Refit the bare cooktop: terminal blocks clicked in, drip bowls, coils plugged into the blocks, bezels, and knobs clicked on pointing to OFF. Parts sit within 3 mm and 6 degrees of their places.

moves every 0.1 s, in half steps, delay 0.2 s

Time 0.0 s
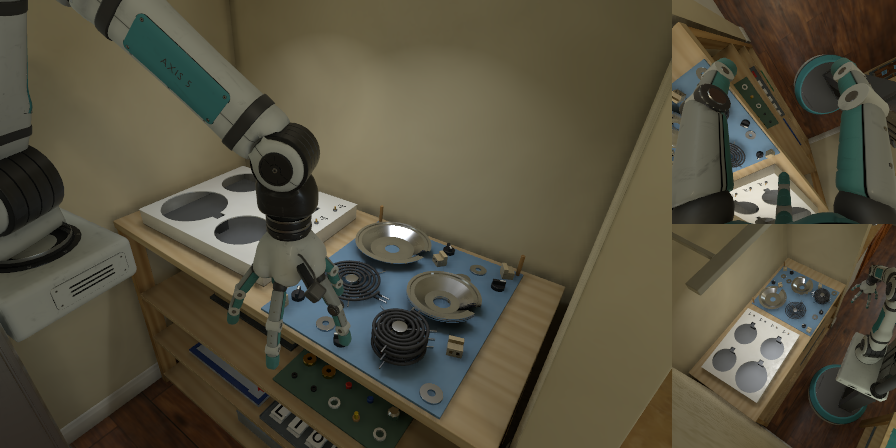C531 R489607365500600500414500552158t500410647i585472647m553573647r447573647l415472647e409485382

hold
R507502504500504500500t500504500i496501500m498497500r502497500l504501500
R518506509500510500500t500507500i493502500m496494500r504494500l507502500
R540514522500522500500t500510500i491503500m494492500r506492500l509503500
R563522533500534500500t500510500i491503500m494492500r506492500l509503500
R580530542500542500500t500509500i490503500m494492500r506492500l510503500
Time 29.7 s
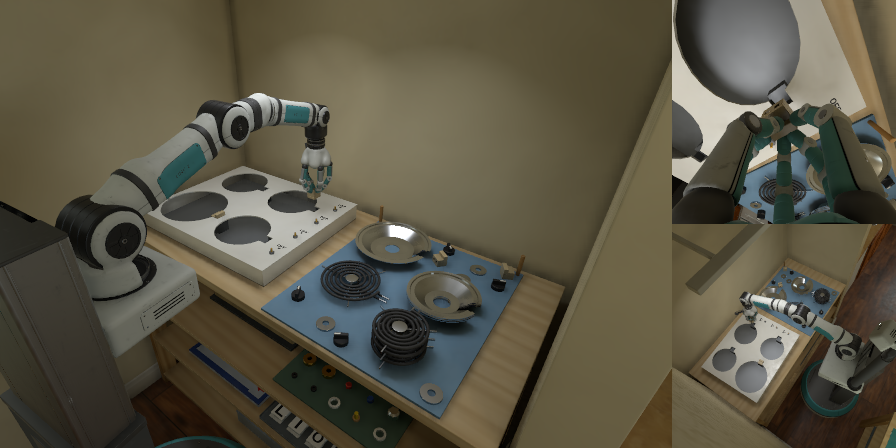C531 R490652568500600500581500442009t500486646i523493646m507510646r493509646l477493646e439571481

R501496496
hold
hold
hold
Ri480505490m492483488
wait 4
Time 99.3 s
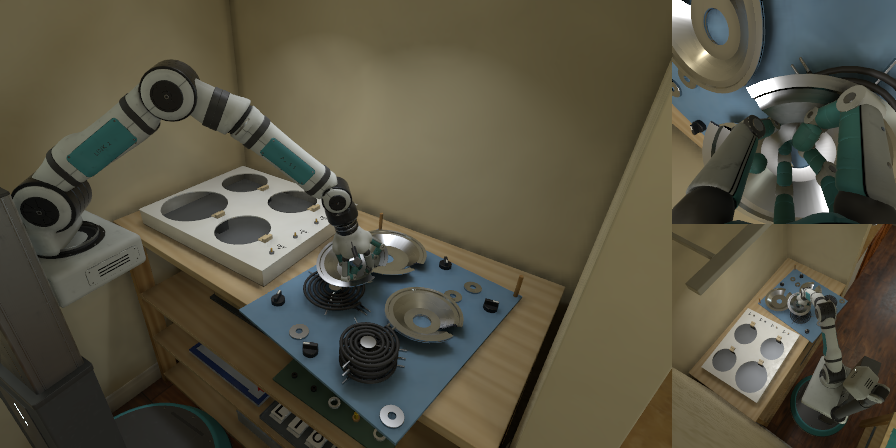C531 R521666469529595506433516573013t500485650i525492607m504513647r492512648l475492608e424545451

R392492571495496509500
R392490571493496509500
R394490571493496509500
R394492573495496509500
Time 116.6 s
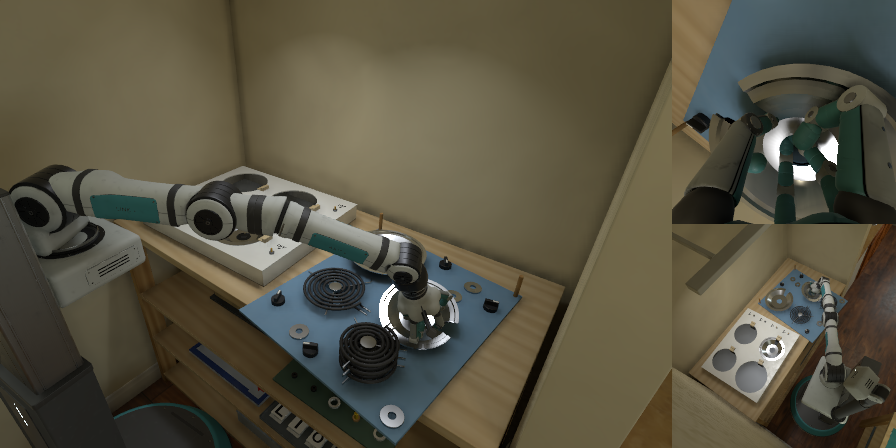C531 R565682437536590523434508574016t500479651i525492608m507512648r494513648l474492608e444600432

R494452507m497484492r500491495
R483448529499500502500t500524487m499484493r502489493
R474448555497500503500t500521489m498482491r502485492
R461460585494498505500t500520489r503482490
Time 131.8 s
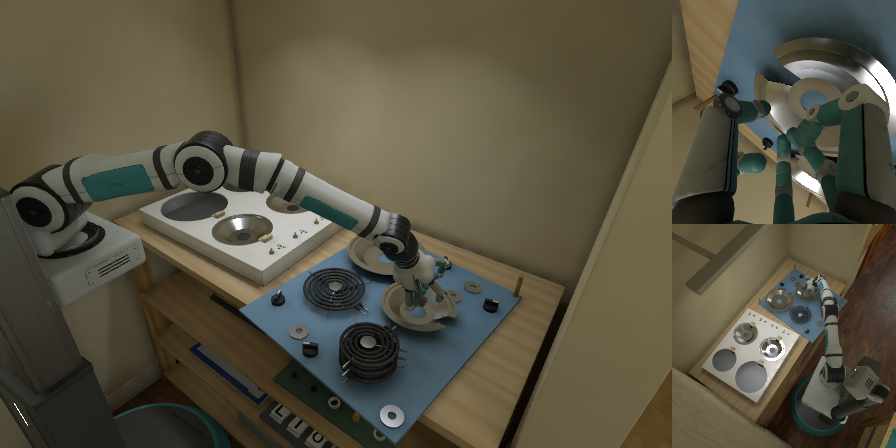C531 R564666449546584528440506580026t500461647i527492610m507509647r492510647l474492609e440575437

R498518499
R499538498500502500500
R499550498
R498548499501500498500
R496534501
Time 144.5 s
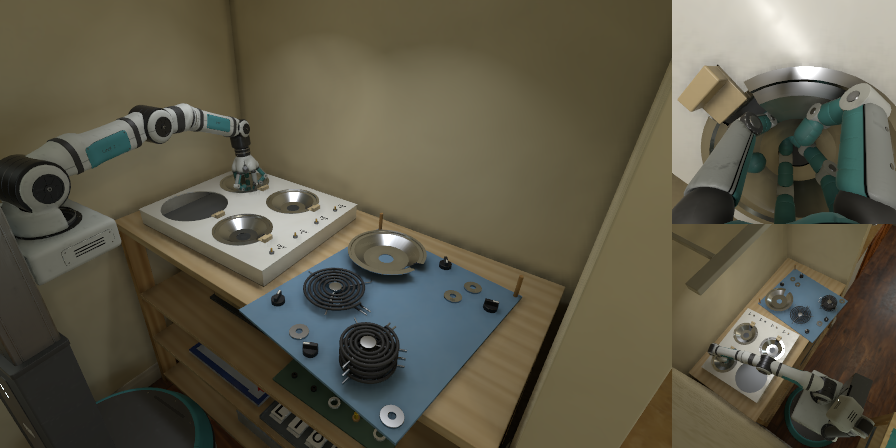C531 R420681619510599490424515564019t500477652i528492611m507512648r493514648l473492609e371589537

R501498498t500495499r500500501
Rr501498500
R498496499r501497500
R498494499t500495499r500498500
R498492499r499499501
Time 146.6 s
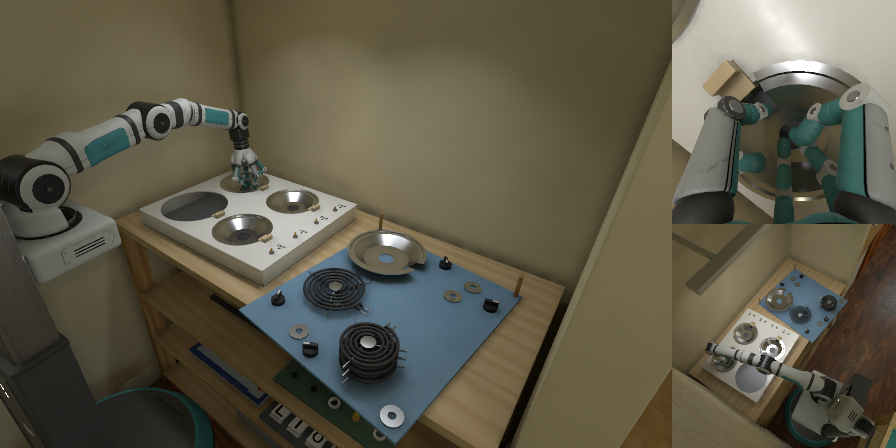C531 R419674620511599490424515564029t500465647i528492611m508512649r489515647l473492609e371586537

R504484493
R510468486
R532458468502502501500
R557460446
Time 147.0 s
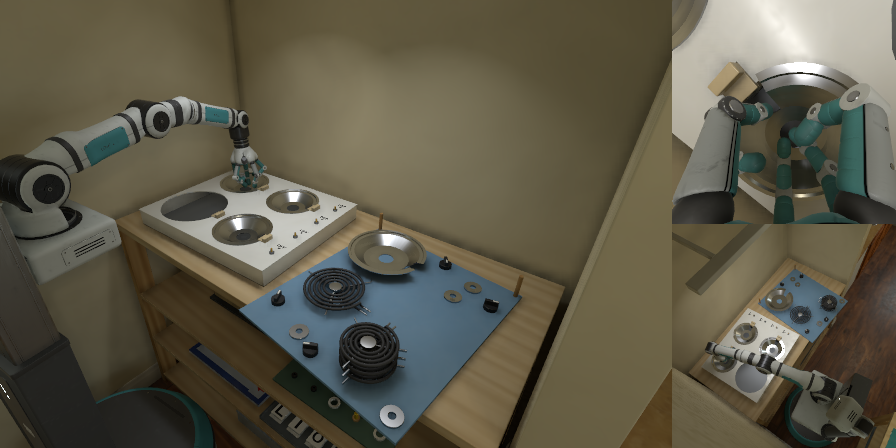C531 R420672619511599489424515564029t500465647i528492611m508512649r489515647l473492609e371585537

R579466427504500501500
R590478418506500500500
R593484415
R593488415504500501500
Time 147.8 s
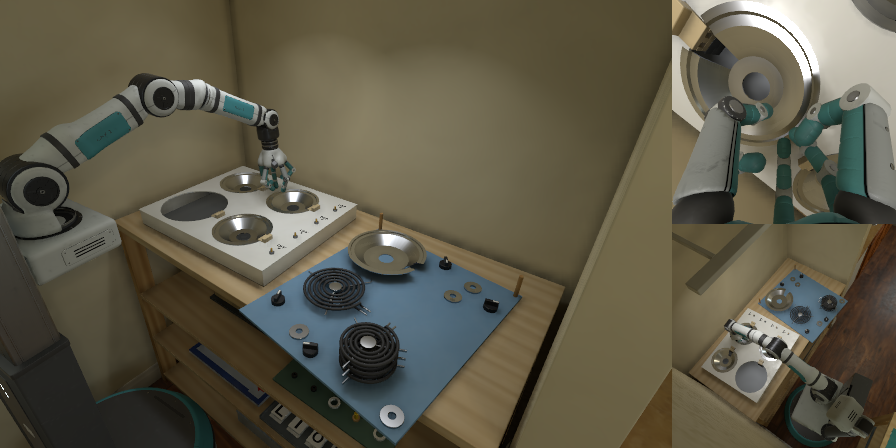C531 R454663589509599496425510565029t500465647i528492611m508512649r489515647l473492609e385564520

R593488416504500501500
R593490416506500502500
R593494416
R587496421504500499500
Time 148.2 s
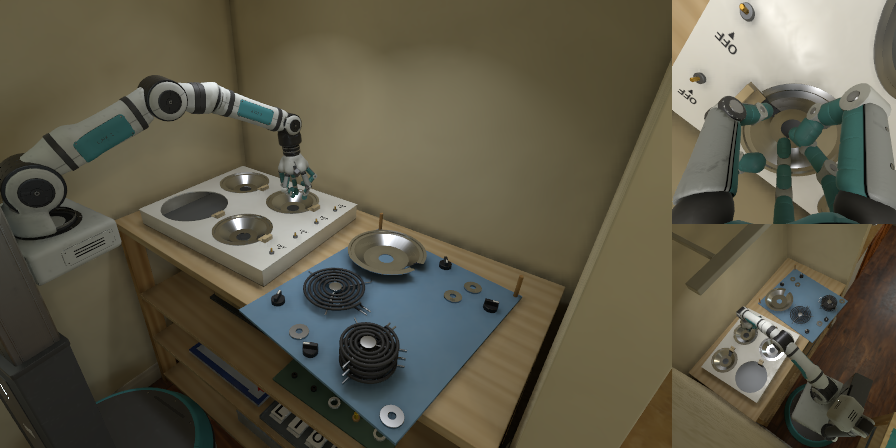C531 R475661571508600499425507566029t500465647i528492611m508512649r489515647l473492609e394564511

R571502433504500499500
R555508445
R535514466
R518516482
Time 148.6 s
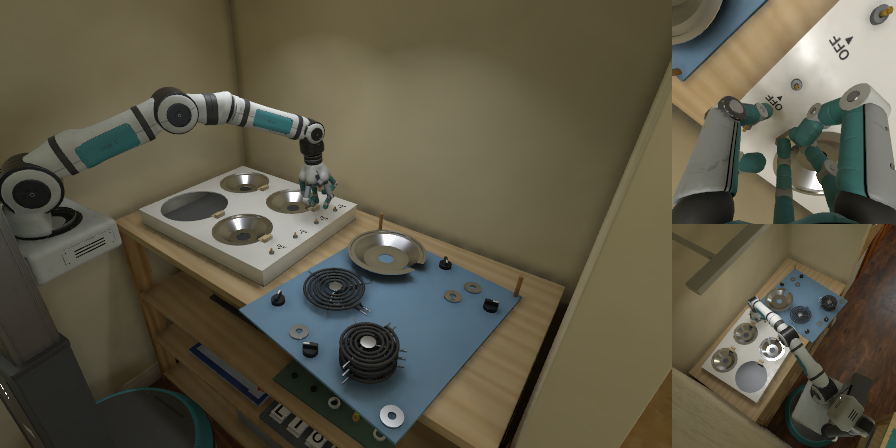C531 R492661555508600502425505566029t500465647i528492611m508512649r489515647l473492609e403569502

R504508495
R499500498
hold
R496498499502500501500
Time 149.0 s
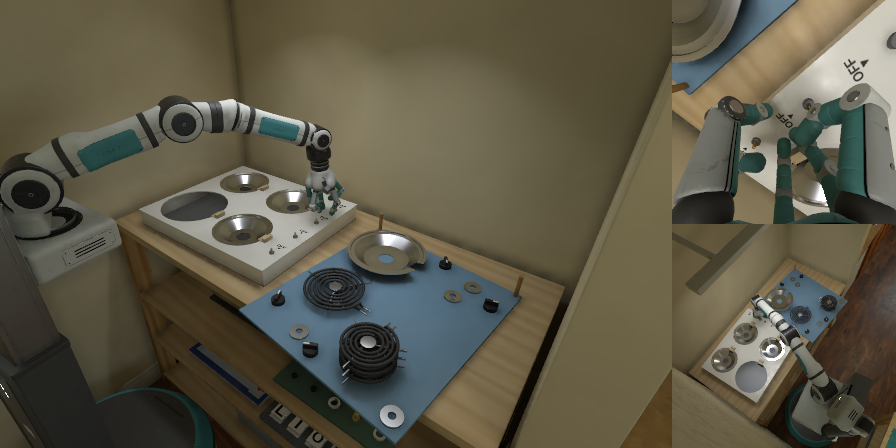C531 R496664552508600502425505566029t500465647i528492611m508512649r489515647l473492609e406574500

R498498499
hold
hold
hold
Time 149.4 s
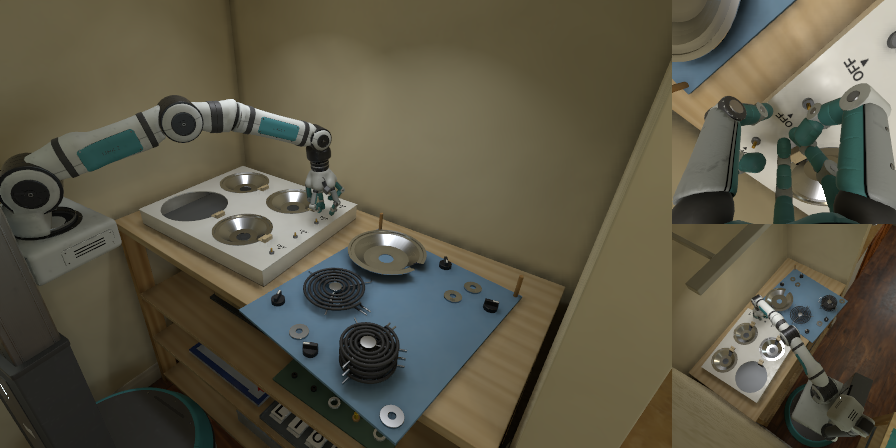C531 R496664552508600503425504566029t500465647i528492611m508512649r489515647l473492609e406574500

hold
R496496501
hold
R496498501
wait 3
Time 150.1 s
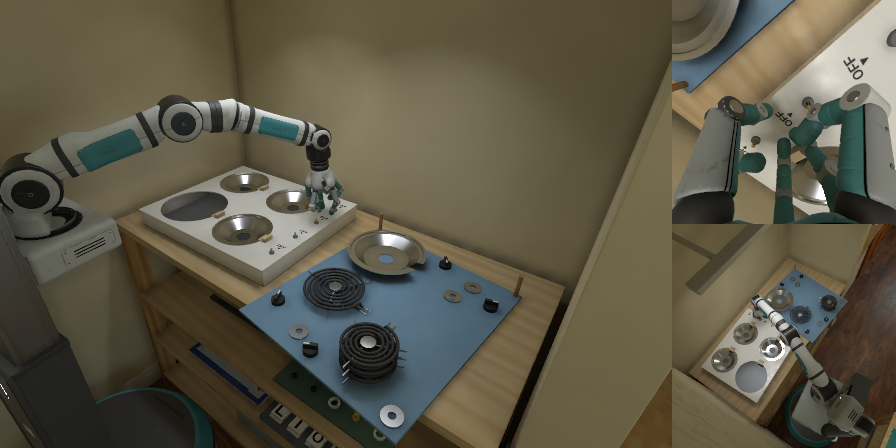C531 R496664552508600503425504566029t500465647i528492611m508512649r489515647l473492609e406573500

B500497500
B499490500
B498479500
B496467500
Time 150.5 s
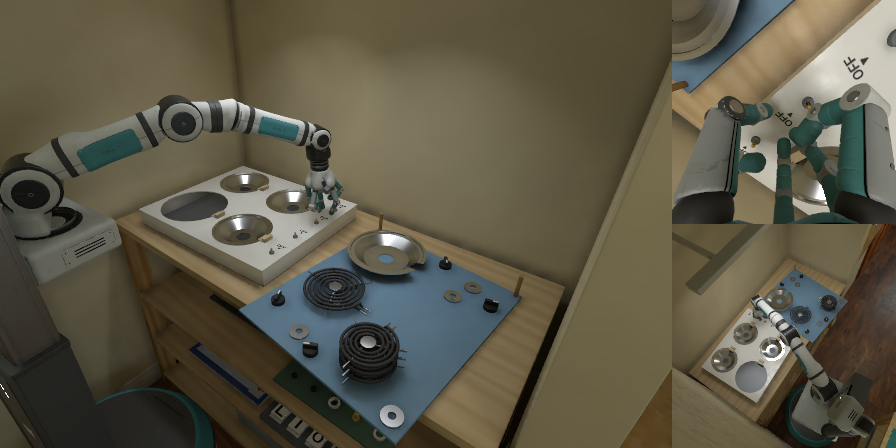C531 R496664552508600503425504566029t500465647i528492611m508512649r489515647l473492609e407573500

B495458500
B494450499
B494445499
B494442500
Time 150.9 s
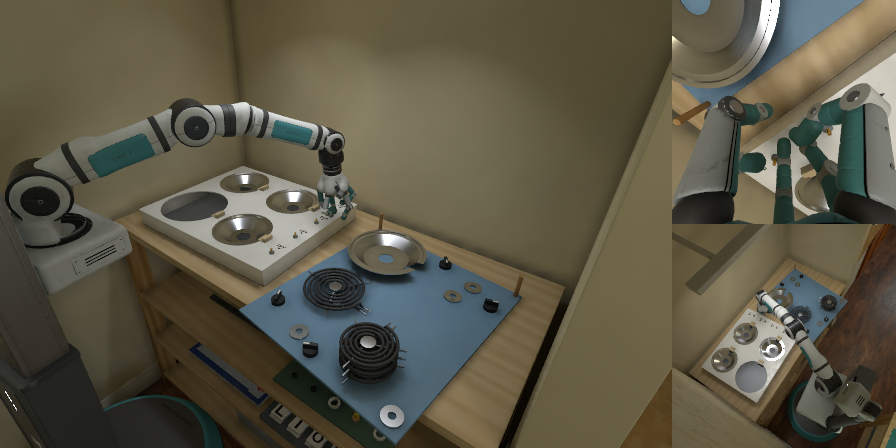C531 R509664542508600503425504566029t500465647i528492611m508512649r489515647l473492609e417573492

B494441500
B494442499
B494446499
B494451500
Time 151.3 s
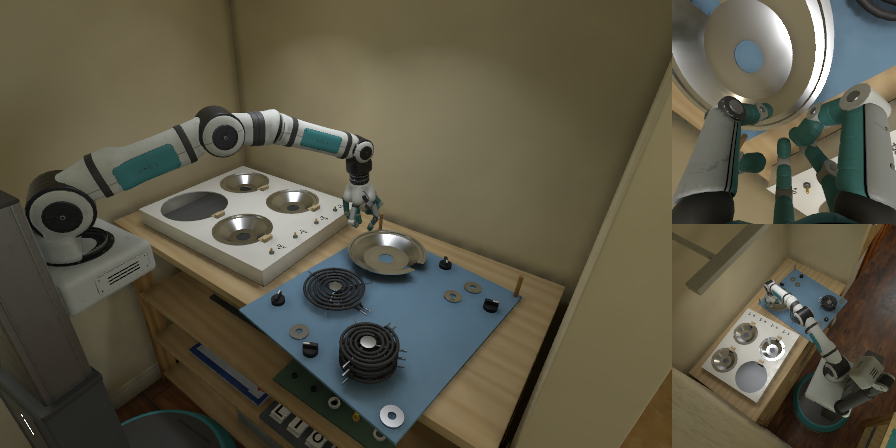C531 R529664526508600503425504566029t500465647i528492611m508512649r489515647l473492609e437573477

B495458500
B496467500
B498478500
B499489500
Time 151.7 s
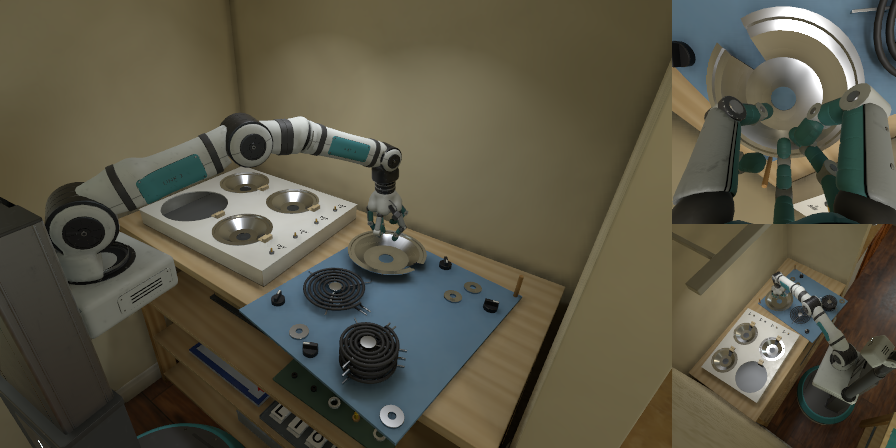C531 R546664513508600503425504566029t500465647i528492611m508512649r489515647l473492609e454573463

hold
hold
hold
hold
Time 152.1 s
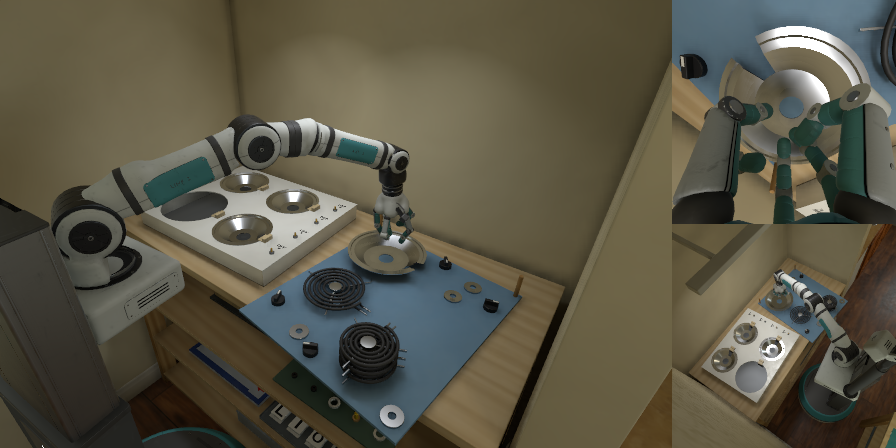C531 R549664511508600503425504566029t500465647i528492611m508512649r489515647l473492609e459573459

hold
hold
hold
hold
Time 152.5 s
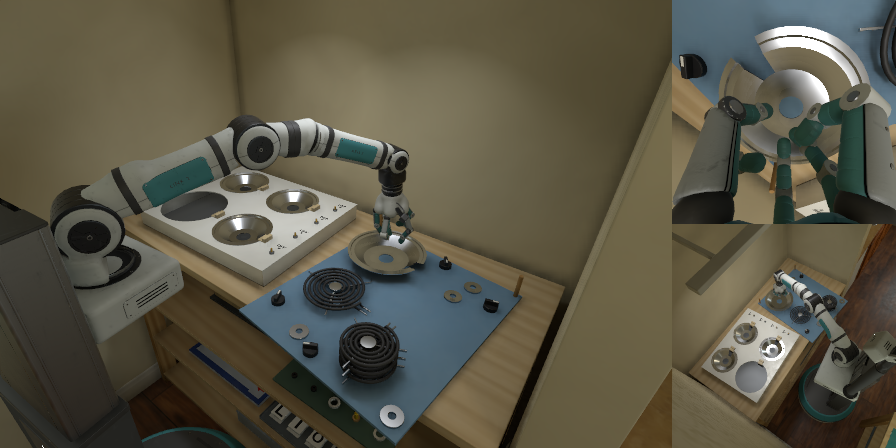C531 R549664511508600503425504566029t500465647i528492611m508512649r489515647l473492609e459573459

Rt500494501i503499506m505506502r496505502l497499506
Rt500471503i519494523m521529506r480527506l481494524
Rt500442496i554482530m543559498r459557499l446482532
Rt500433484i571476516m551570484r449570483l428476517
Rt500448478i562479496m542558473r459556475l437479497
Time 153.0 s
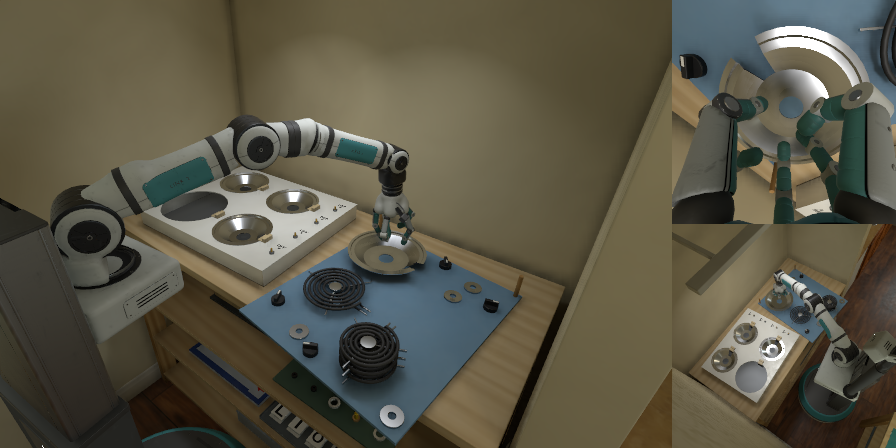C531 R549664511508600503425504566065t500448650i537489627m520527654r479529652l464489625e459573459

Rt500472483i538487486l461487486
Rt500489491
Rt500492494i507498495l493498495
Rt500493493
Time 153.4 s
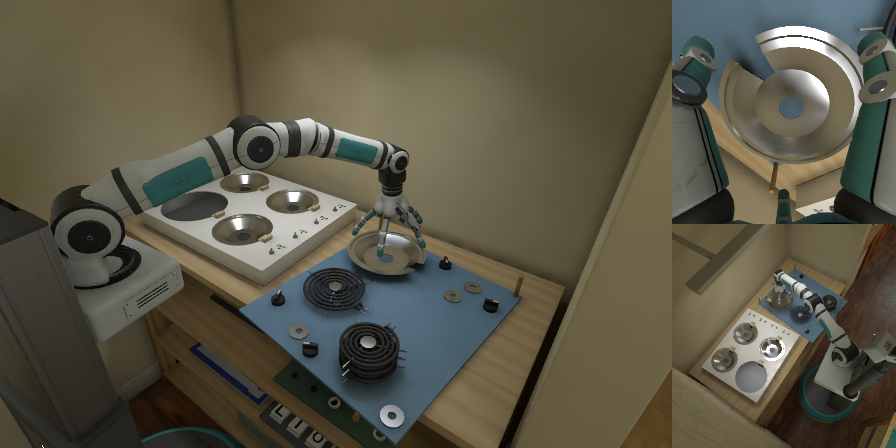C531 R549664511508600503425504566158t500391634i609465631m567592632r432593631l391465632e459573459

Rt500499497
Rt500503501i497501502m499500500r501499501l503501502
R499500498t500503502m499500500
Rt500502502m501500500
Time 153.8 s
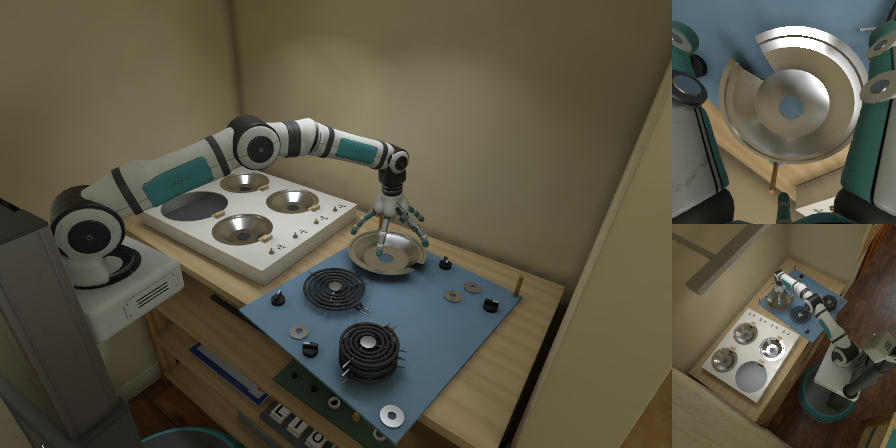C531 R549664511508600503425504566158t500384628i612464629m567593631r431594630l388464629e459573459

Rm501501499
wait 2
Rt500499501m494491508r506492508l510503508
Rt500512511m489484512r511486512l520506513
Rt500524516m487481513r514482513l522507513
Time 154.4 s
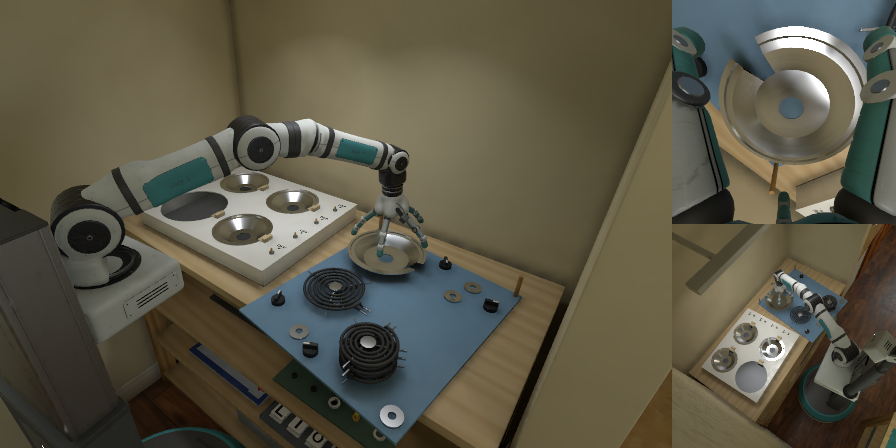C531 R549664511508600503425504566158t500386630i609465631m567592631r432593631l391465631e459574459

R496498499t500519512m486481511r514481511l523507511
Rm485480508r514480509l524508508
Rt500504501m487482506r514481507l524508506
Rm488484505r513482505l524508504
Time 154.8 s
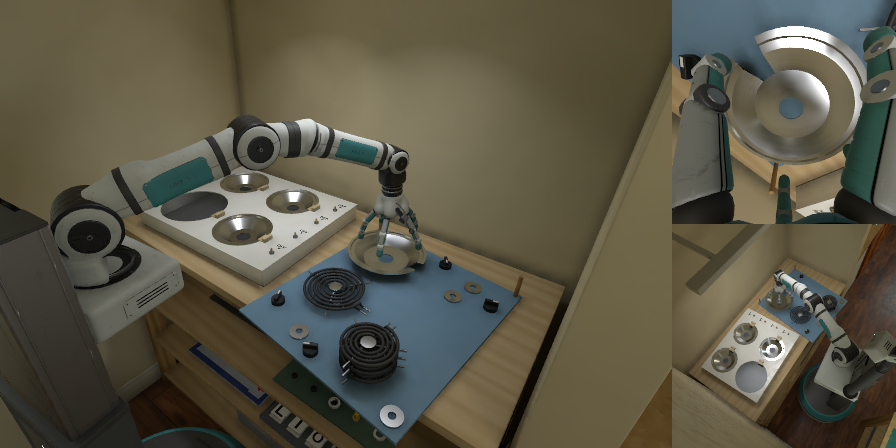C531 R549664511508600503425504566158t500406644i609465631m552571646r447573646l416473646e459574459

Rt500504501m490486504r512484504l524508502
Rt500506502m490487503r511485503l524508500
Rt500508502m490486502r510486502l524508498
Rt500509501m489486501r510485501l523508496
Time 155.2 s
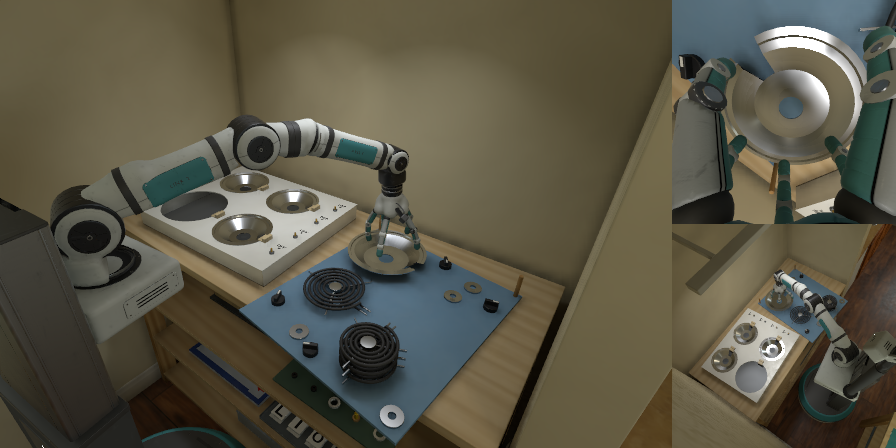C531 R549664511508600503425504566129t500411646i609465631m538552652r463552652l446482651e459573459

Rt500510500m490486500r510485500l523507493
Rt500512500m490486500r510486500l522507492
Rm490486499r511486499l521507490
Rm490486498r511486497l520507488
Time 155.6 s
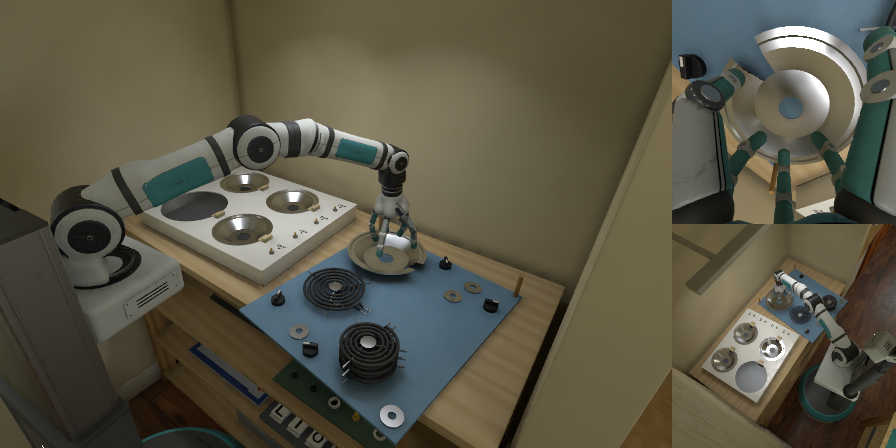C531 R549664511508600503425504566093t500423647i609465631m526536654r475534654l474491646e459573459

Rm489485497r511485496l519506487
Rt500501499m489485495r511485495l517505485
Rm490486495r510487495l515505485
Rm493490496l514504486
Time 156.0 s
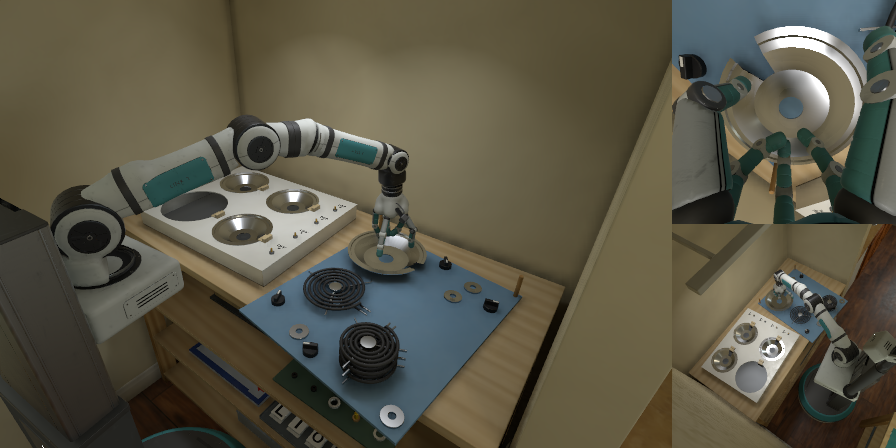C531 R549664511508600503425504566061t500430647i609465631m514519652r487518651l498499633e459573459

Rr503495498l512504488
Rl508503491
hold
hold
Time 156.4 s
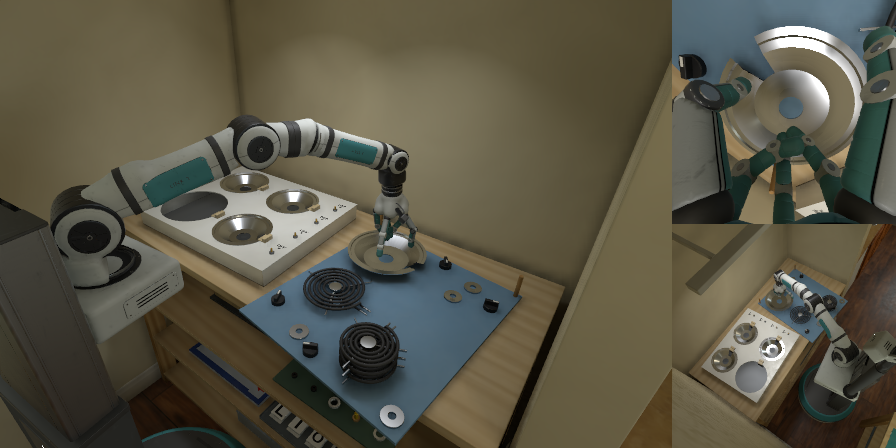C531 R549664511508600503425504566044t500430646i609465631m507508648r493507647l514504617e459573459

R498506499m498499499l501500499
R500516500
R502534499
R502546499
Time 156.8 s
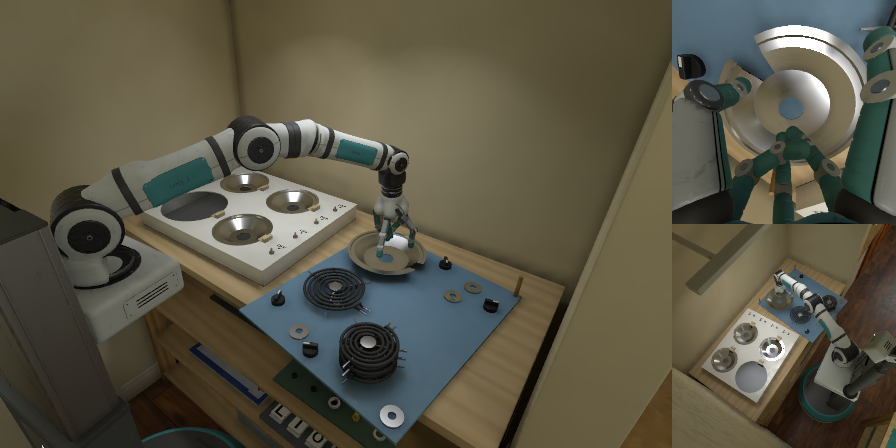C531 R549665511508600503425504566043t500430646i609465631m507507648r493507647l517506613e459574459

R502546499
R500536500
R499524498
R496514499
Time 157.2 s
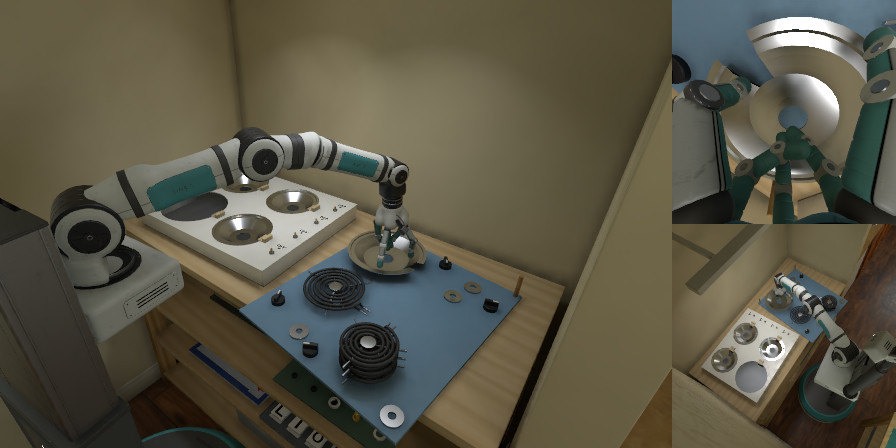C531 R550675511508600503425504566043t500430646i609465631m507507648r493507647l517505613e461580460

R497514497
R497520497
R496520493
R496516493
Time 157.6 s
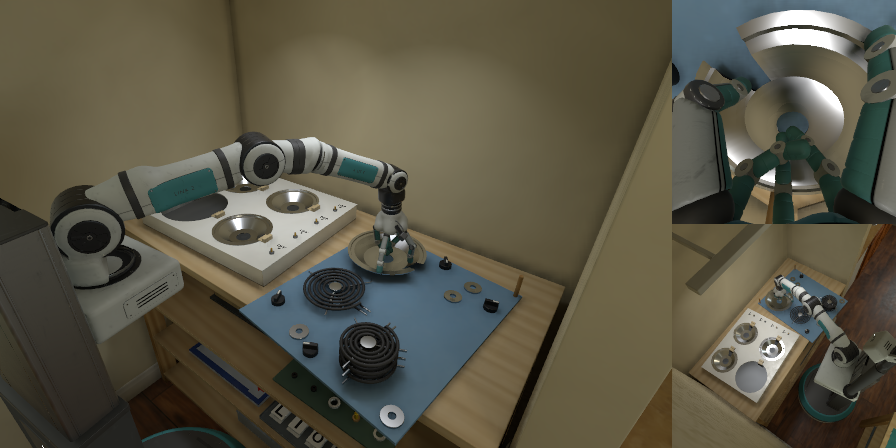C531 R550679511508600503425504566043t500430646i610464630m507507648r493507647l517505613e461583460

R498510493
R497508495
R497506495r503500499
R497506497r504500498
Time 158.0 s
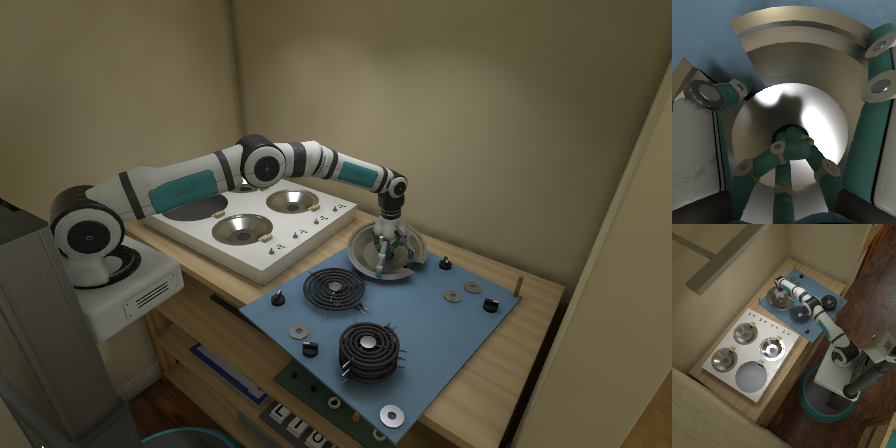C531 R550682509508600502425504566043t500430646i611464630m507507648r494506647l517505613e462584460

Rr505500498
Rr505501498
Rr505501499
Rr505502500
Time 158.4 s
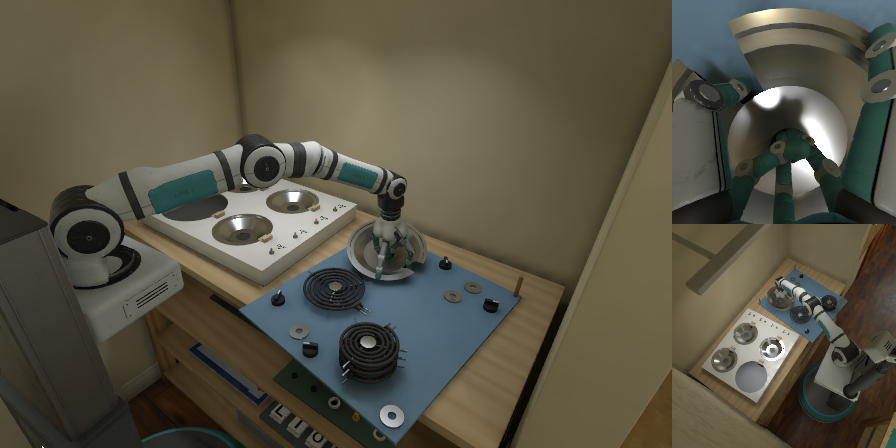C531 R549683509508600502425505566042t500430646i611464630m508507648r495506646l517505613e462584460

hold
R498502499
Rm494499497r499499499
Rm491498496
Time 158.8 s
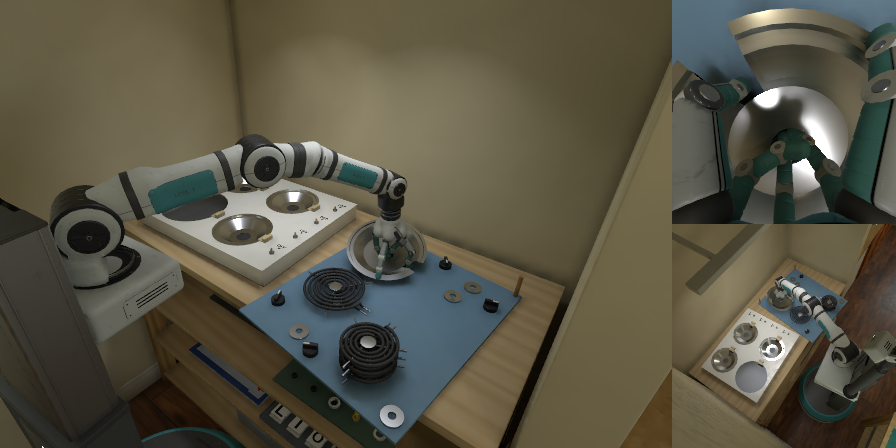C531 R549683509508600502425505566043t500430646i611464630m509507648r496507647l517505613e462584460

Rm489497495
Rt500506500m491499496
Rt500516501m496499499r502502501
Rt500516501m499500500r505503501
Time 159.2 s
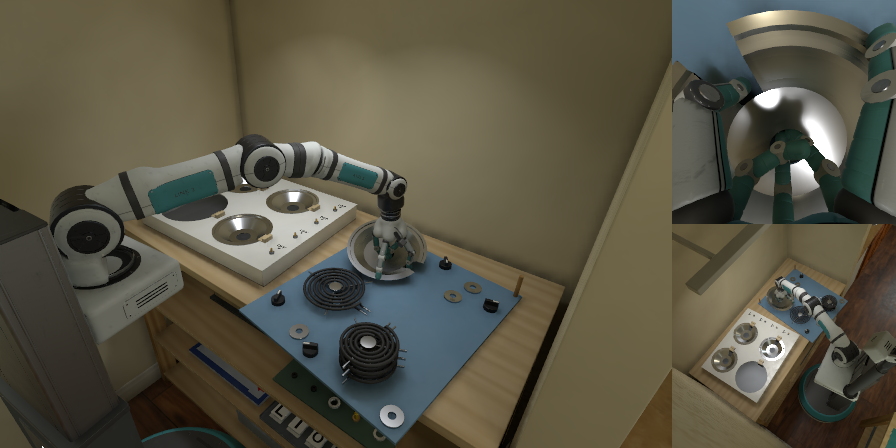C531 R549683509508600502425505566041t500431646i611464630m505506646r493505646l517505613e462584460

Rt500514501r507502500
Rt500515499m499499499r508501499
R498500501502500499500t500516498r508499497
Rt500517497r508498496
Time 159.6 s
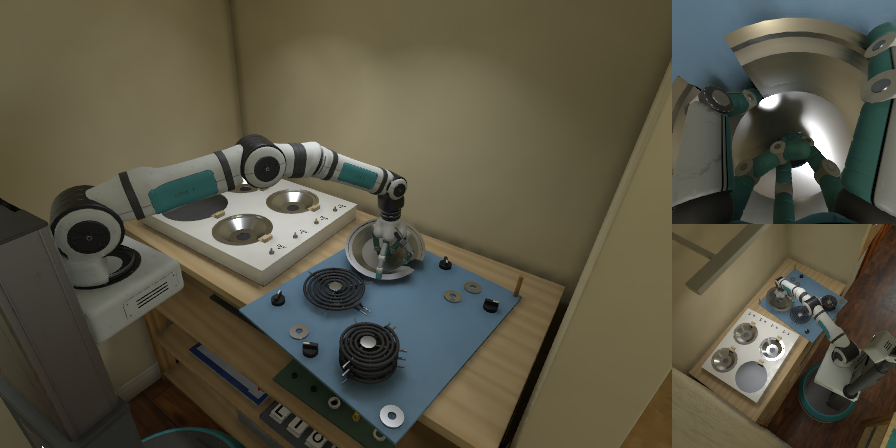C531 R550683509508600502425505566033t500447647i610463630m507509648r495508648l517505613e462584460

Rt500517496r505498497
hold
Rt500512499m496494497r496496499
Rm498496498r495495498
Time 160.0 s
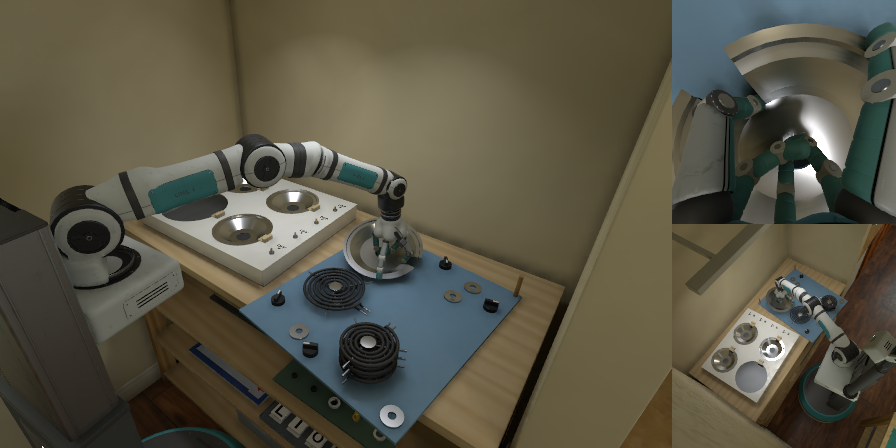C531 R550683509508600502425505566031t500454647i610464630m508512649r498509648l517505613e462584460

Rr495494498
Rm500496499r496493497
Ri499500500m502496499r497492497
R498490499t500511498m503497500r499496498
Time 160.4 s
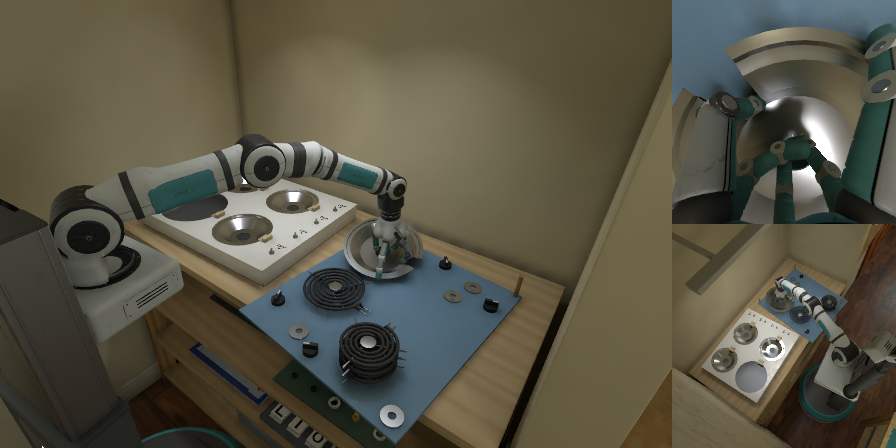C531 R549683509508600502425505566030t500454648i611464630m506513649r495508647l517505613e462584460

R498478499
R498464499i498500501
R496454499i500500499m503494499
R484438504i501500499r499494497
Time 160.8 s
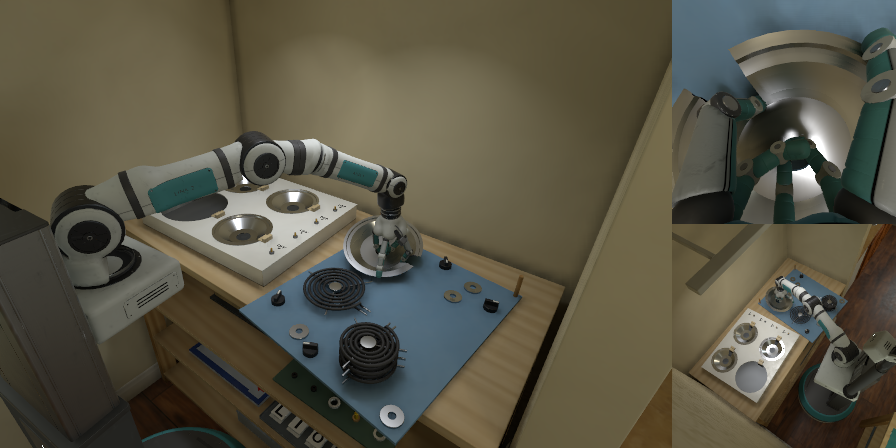C531 R550681509508600502425505566032t500455648i608465632m506515650r494509647l517505613e461583460

R466424511t500510499i503500498m502493498r499496498
R433428522498498501500i504499497m501494498
R401446534493498502500i500499500
R381468543493498502500r499495498
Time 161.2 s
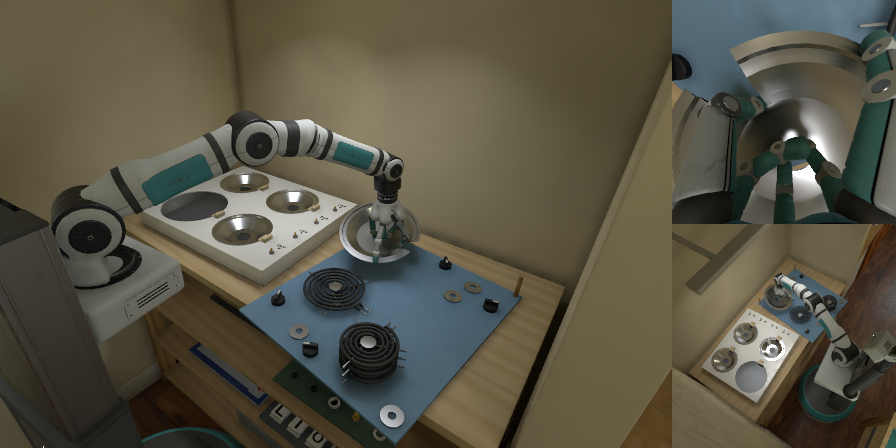C531 R545667511509600503425505566032t500456649i608465632m506515650r494510647l517505613e458571459

R377482544493498502500
R373492543493498502500
R373496543495498503500
R375496543494498505500
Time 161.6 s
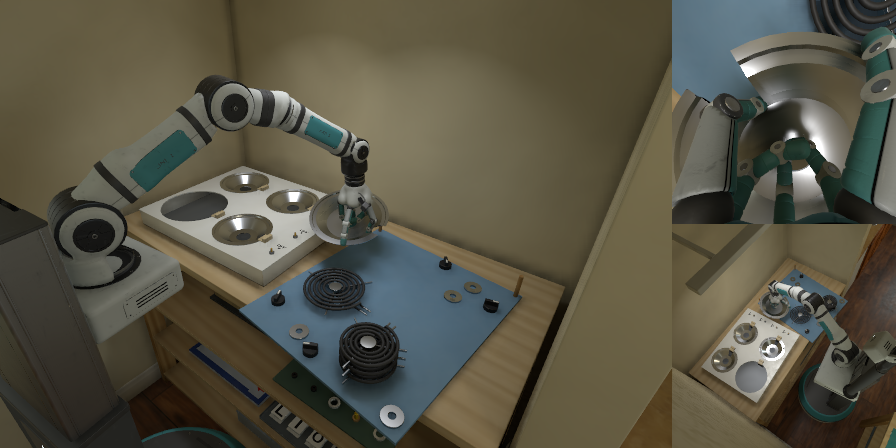C531 R519661520508600498424507565032t500456649i608464632m505516650r494510647l517505613e446554463

R375494543494498505500
R375496543493498502500
R375496543493498502500
R377496544494498505500
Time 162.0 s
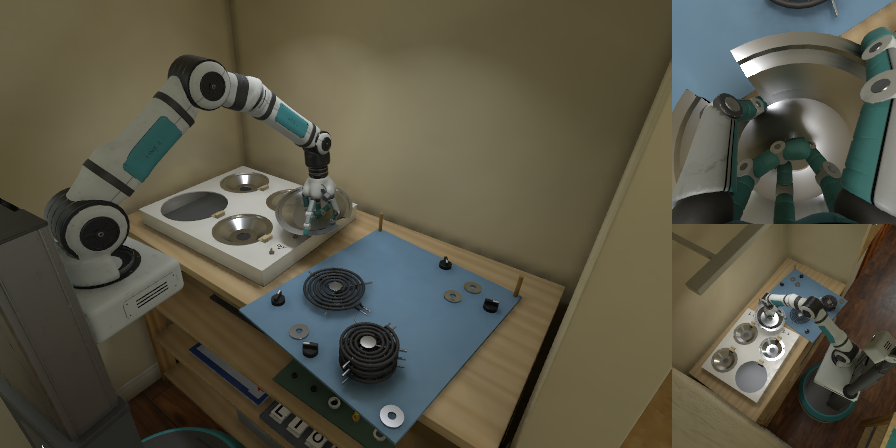C531 R492661530506600493423509563032t500456649i608464632m505516650r494510647l517505613e433545468

R377496544494498505500
R377494544495500503500
R375496543495500503500
R376496541495498503500
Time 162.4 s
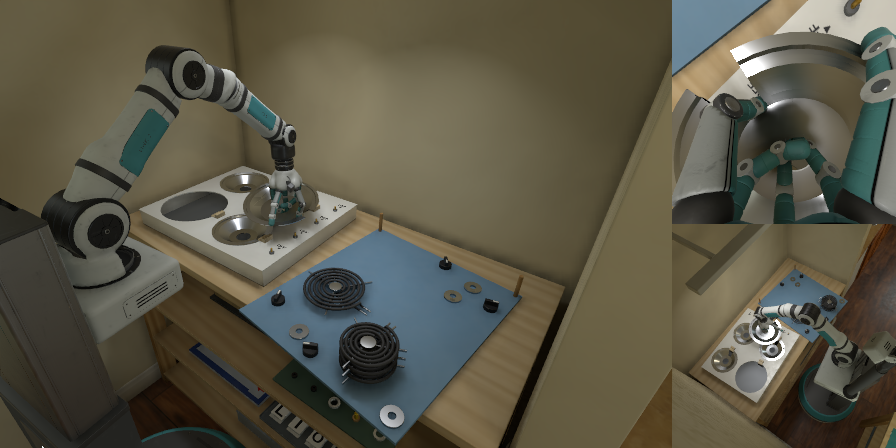C531 R464661540505599488422511562032t500456649i608464632m505516650r494510647l517505613e421541473

R378496542494498505500
R378496542494498505500
R378496542493498502500
R378496542493498502500
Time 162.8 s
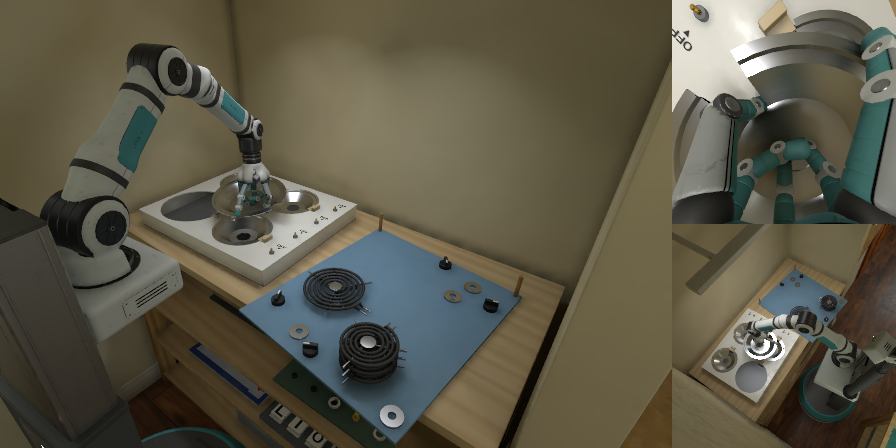C531 R437660550504599484421513560032t500456649i608464632m505516650r494510647l517505613e409541479

R377494544495498503500
R378496542495498503500
R380498540495498503500
R394506536497498503500
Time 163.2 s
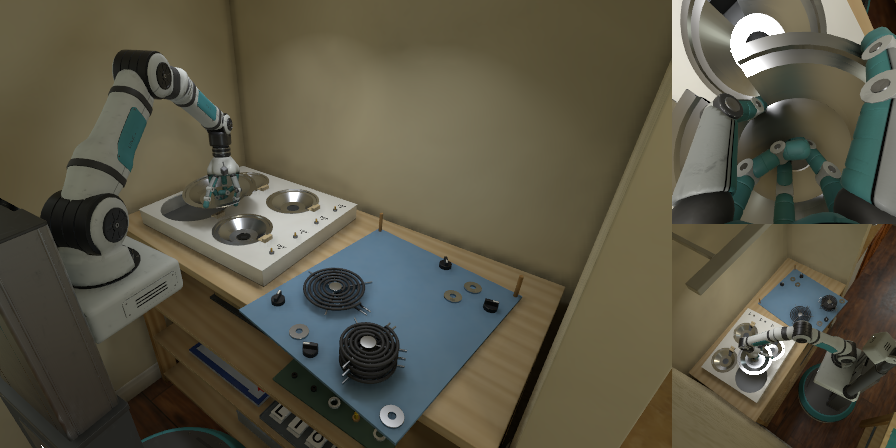C531 R410660560503598479420515558032t500456649i608464632m505516650r494510647l517505613e397545485

R413512529497498503500
R443516519
R468518510499500502500
R489510503
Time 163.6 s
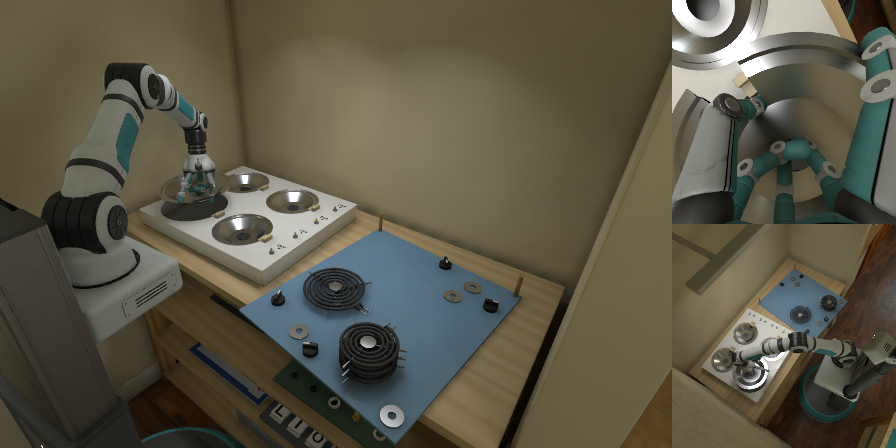C531 R388662567503597475419517556032t500457649i608464632m505516650r494510647l517505613e387552492

hold
R501496498
hold
hold
hold
